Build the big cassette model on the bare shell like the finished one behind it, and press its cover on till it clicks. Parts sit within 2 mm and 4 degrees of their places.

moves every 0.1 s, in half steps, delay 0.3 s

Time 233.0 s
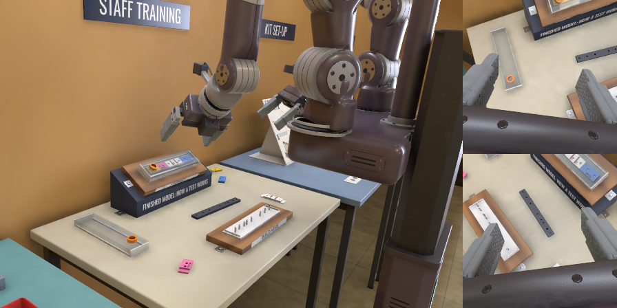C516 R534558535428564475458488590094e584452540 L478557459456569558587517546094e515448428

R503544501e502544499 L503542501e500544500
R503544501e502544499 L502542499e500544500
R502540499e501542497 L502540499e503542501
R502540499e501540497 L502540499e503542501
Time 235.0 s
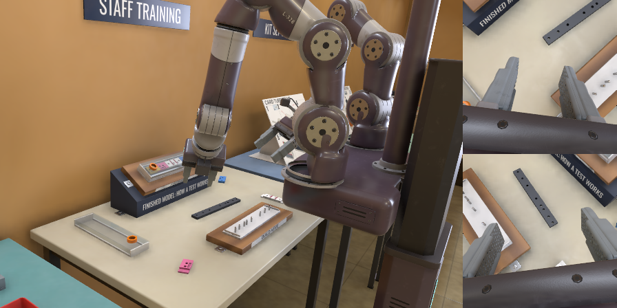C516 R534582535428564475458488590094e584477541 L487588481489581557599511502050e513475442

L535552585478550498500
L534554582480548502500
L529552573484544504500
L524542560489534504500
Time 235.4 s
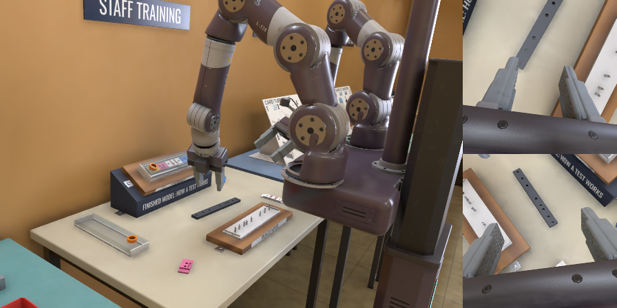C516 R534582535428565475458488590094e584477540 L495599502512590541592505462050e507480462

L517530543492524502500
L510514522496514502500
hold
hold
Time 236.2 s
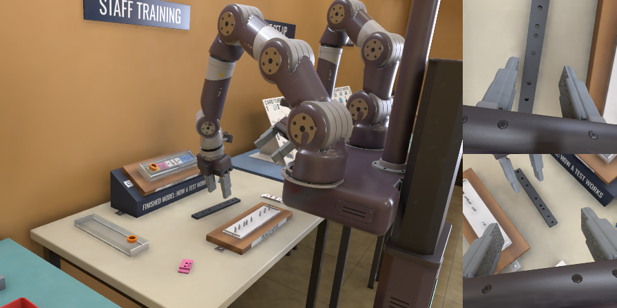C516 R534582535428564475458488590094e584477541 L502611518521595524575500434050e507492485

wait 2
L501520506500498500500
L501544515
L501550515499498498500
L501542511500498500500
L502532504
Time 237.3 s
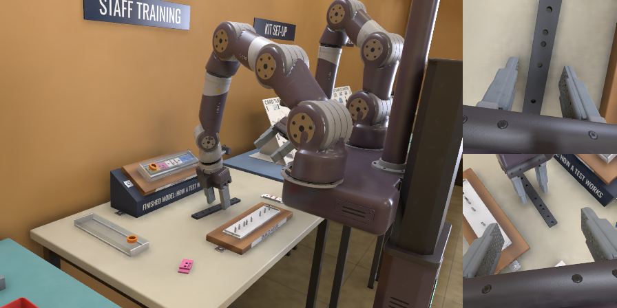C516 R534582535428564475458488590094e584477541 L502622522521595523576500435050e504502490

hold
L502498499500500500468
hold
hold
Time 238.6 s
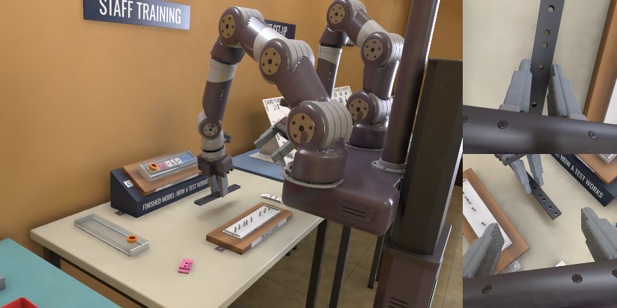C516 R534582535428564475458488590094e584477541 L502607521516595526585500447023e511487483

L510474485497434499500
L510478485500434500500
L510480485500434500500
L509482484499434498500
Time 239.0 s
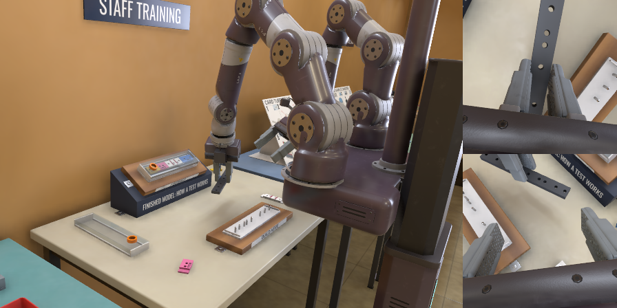C516 R534582535428564475458488590094e583477541 L504599519505595530599498487023e517481479

L509484484499434498500
L510486485498434501500
L510486485498434501500
L509486484500436500500
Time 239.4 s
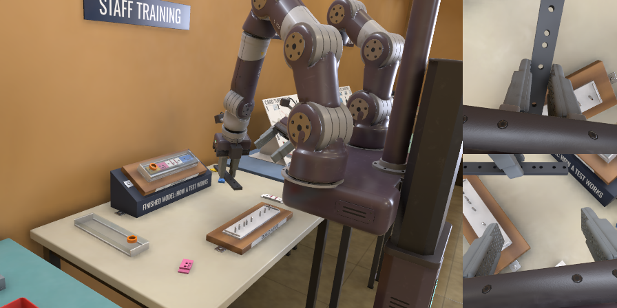C516 R534582535428564475458488590094e583477541 L506595515490595529591497542023e527476474

L509490484502436499500
L509492484500434500500
L510492485500434500500
L510494485500434500500
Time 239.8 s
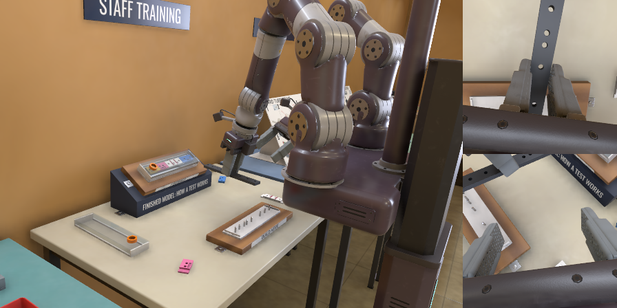C516 R534582535428564475458488590094e583477541 L508592512478595520559497581023e534475471

L509498484500436500500
L510502481500436500500
L512504480500434500500
L513508482500434500500
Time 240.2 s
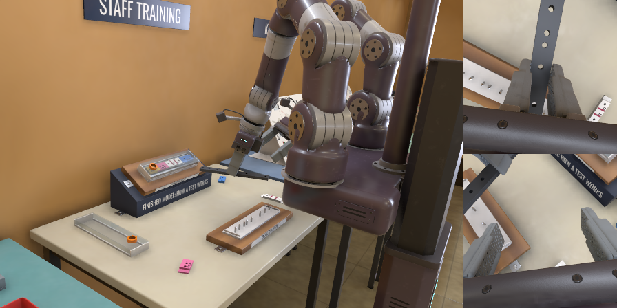C516 R534582535428564475458488590094e583477541 L510591510471595510519496598023e537476471

L514518479498434501500
L516526475498434501500
L519540472497438499500
L519558469496440497500
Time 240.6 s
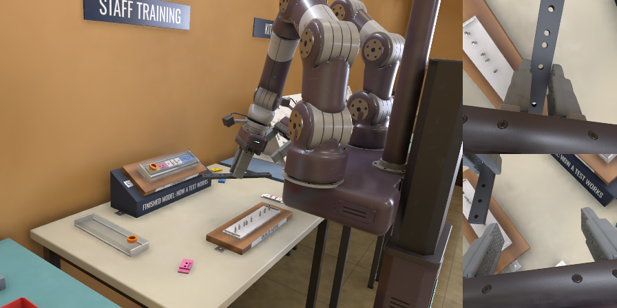C516 R534582535428564475458488590094e584477541 L512592506471595495470496595023e539478474

L519568469495450498500
L515562473497468499500
L511544483499484498500
L506520490499494498500
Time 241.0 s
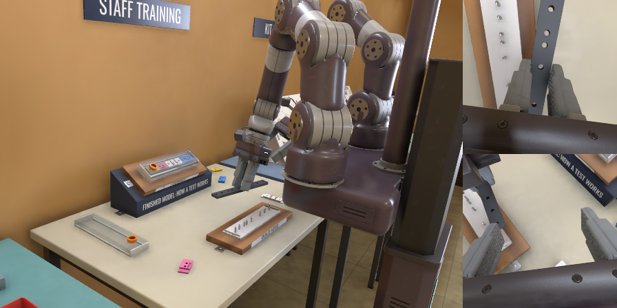C516 R534582535428564475458488590094e584477541 L516601500478595480429498570023e537485481

hold
hold
hold
L512498493503498501500
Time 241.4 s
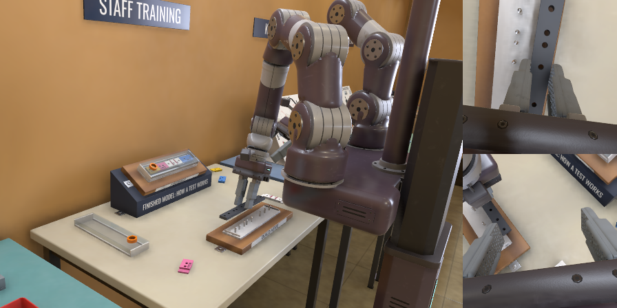C516 R534582535428564475458488590094e584477541 L518611496482595474418501558023e535492487

L522498486504498503500
Re498500501 L524502485e517500486
L522504486
L520504487
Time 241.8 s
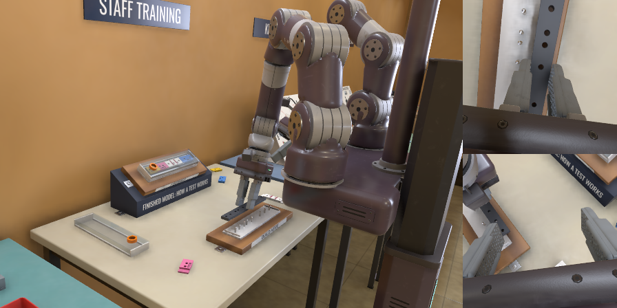C516 R534582535428564475458488590094e583477541 L520611495482595475418499557023e536492486

L518504488
L511506492
L505508497
L502510499
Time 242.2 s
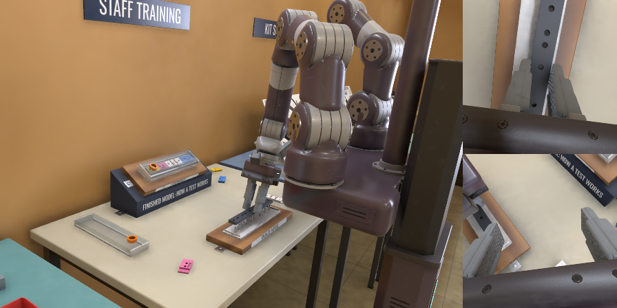C516 R534582535428564475458488590094e583477541 L525612493481595475418499557023e539492484

L500510500
L500512500
L501514497
L501512497
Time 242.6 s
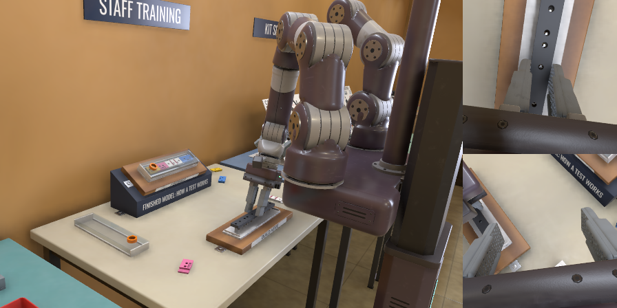C516 R534582535428564475458488590094e583477541 L526614492482595475418499557023e540493485

L500510500
L500506500
hold
hold
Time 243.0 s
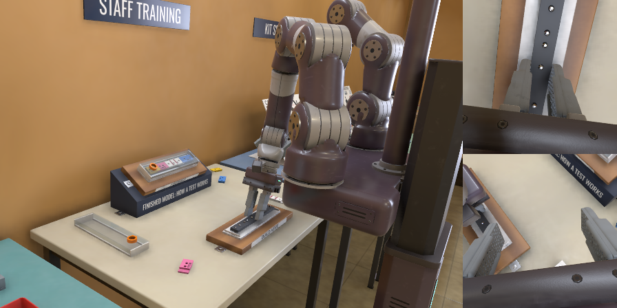C516 R534582535428564475458488590094e583477541 L526617492482595475418499557023e540496487

L501500497500498500511
hold
L499498498500500500500
hold
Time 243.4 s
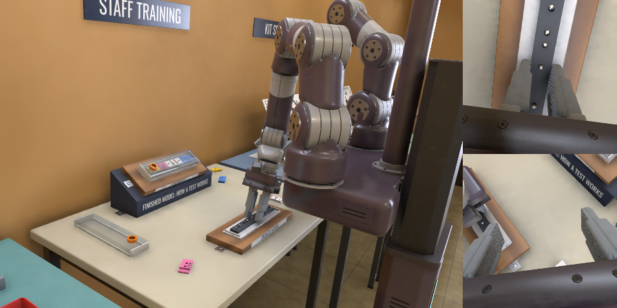C516 R534582535428564475458488590094e583477541 L526618492482595475418499557024e540497487

R510498510503500496500 L500482500500502500500
R530494534509502491500 L504454503501504502500
R552492558512504484500 L509438520505518504500
R567492577516504480500 L518444545507540508500
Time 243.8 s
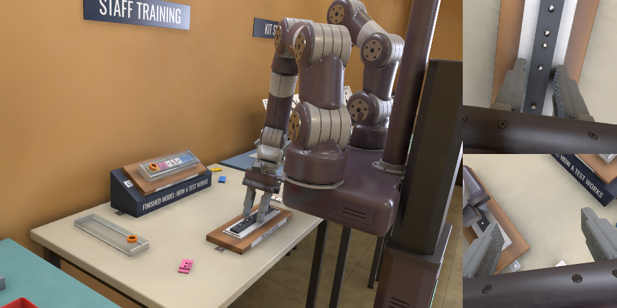C516 R534582535428565475458488590094e583477541 L526617492482595475418499557034e540497487

R576496588519504476500 L526460563509558509516
R581502597522506474500 L529476573512564509500
R582510599522506474500 L528488576511564508500
R582518596521506472500 L529494578509566504500
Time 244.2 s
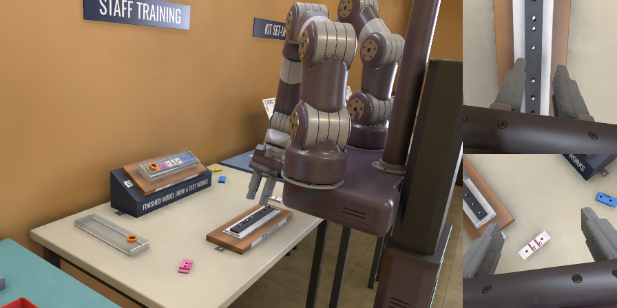C516 R546581549436575483458484589094e591472541 L528606499473595484432493573034e544488482

R580524595521506472500 L532502578505568502500
R575528591521506475500 L532508578500566500500
R566526578518504479500 L530512579496566500500
R551522559514504481500 L530516579491566500500
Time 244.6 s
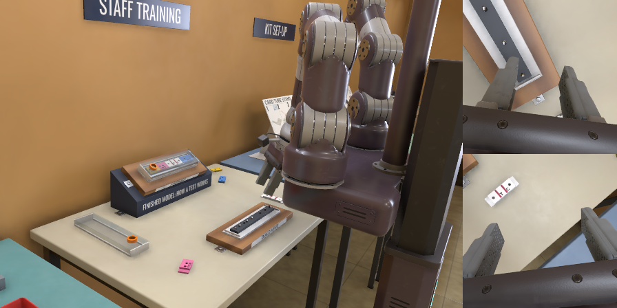C516 R565585573452588500458477588094e598470546 L536604518466594508481485597050e553488481

R534516536511504487500 L529520578488564502500
R515506515 L530522575489562504500
L527520565489554506500
L519516551492542507500
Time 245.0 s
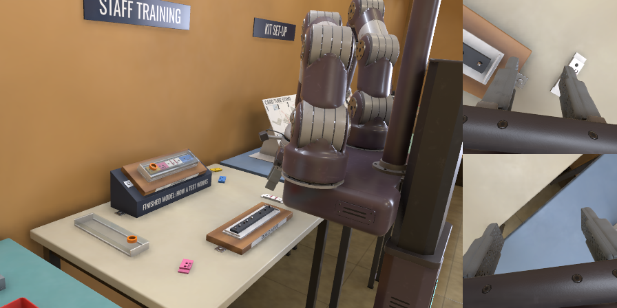C516 R576589586463592509457474587094e600473551 L542607533471594516524490597050e554491488

L511512533496528505500
L505504513498512501500
L500500500
hold
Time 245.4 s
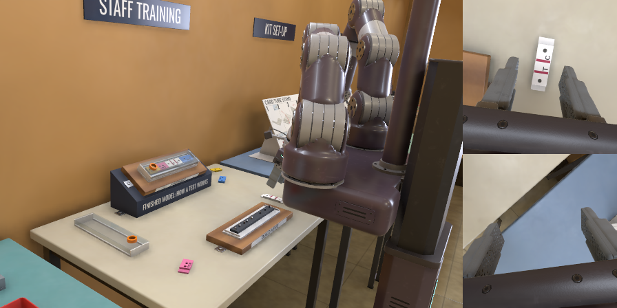C516 R577590587464593511457473586094e600473551 L547611547473594519557500582050e557497498

hold
hold
hold
R498496496
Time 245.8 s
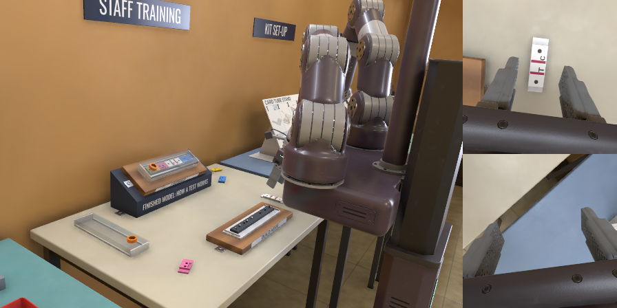C516 R577590587464593511457473586094e600473551 L548611548473594520559500581050e558498499

hold
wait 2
L497522499500494500500
L496542500500490500500
L496546502500492500500
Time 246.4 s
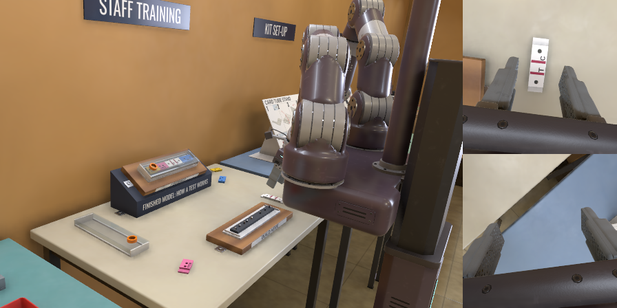C516 R577590587464593511457473586094e600473551 L548611548473594520559500581050e557498499

L498540501502496499500
L499528498
L498518496
L500508500
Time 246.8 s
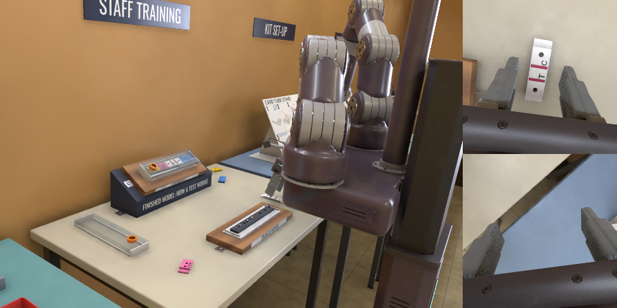C516 R577590587464593511457473586094e600473551 L547620548472594517555501584050e558505502

hold
hold
hold
L500498496500500500467
